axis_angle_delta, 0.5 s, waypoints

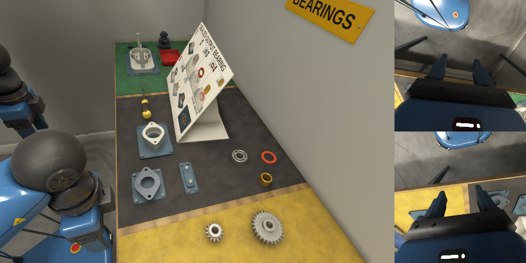R 362 -85 98, 0 0 -100, -1 100 0, 68. L 206 216 99, 0 0 -100, 0 100 0, 60. Base. Camera 468 -275 537, 28 64 -71, 95 -31 9

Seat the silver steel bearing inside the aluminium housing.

right position: 0.0 0.0 0.0
left position: -0.1 0.0 0.0
base: 2.2 1.1 2.6
